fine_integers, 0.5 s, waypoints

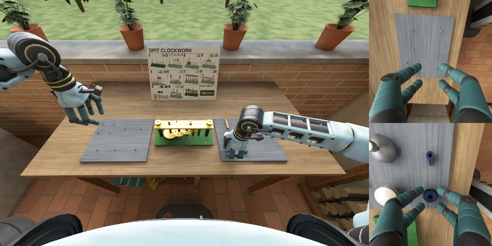R 373 -208 35, 0 0 -100, -100 -1 0, 23, tips 19 -20 131, 19 20 131, -19 20 131, -19 -20 131. L 422 334 211, 0 0 -100, -100 -5 0, 33, tips 19 24 131, 19 -25 131, -19 -24 131, -19 24 131. Base. Head 0 52. Camera 128 1 552, 61 0 -79, 0 -100 0
37276,-20750,3460,22287,-22091,29,2340,1883,-2009,13090,1857,1951,13081,-1857,1972,13110,-1857,-1957,13091,42192,33401,21125,-22747,21652,33,3278,1888,2445,13125,1857,-2453,13087,-1857,-2430,13098,-1857,2428,13142,0,0,0,5,9067

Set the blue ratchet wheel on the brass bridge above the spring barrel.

37248,-20742,2543,22282,-22096,30,2377,1881,-2025,13095,1857,1977,13089,-1857,2000,13118,-1857,-1988,13099,42190,33396,21128,-22745,21650,30,3314,1884,2442,13128,1857,-2437,13089,-1857,-2407,13094,-1857,2436,13137,1,-1,0,-2,9067
